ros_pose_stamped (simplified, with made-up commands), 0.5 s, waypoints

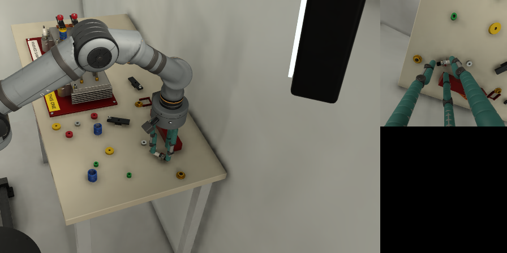R 618 -121 896, -1 0 -100, -93 36 1, 45. Base. Camera 224 -830 1808, 40 59 -70, 89 -42 15
pose: {position: {x: 0.6182, y: -0.1213, z: 0.8963}, orientation: {x: 0.566, y: -0.825, z: -0.002, w: 0.002}}
gripper: {position: 0.0449}
base: {forward: 0.0000, left: 0.0000, turn_left: 0.000}

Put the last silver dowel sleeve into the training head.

pose: {position: {x: 0.6148, y: -0.1177, z: 0.8663}, orientation: {x: 0.569, y: -0.823, z: -0.001, w: -0.003}}
base: {forward: 0.0000, left: -0.0001, turn_left: 0.000}
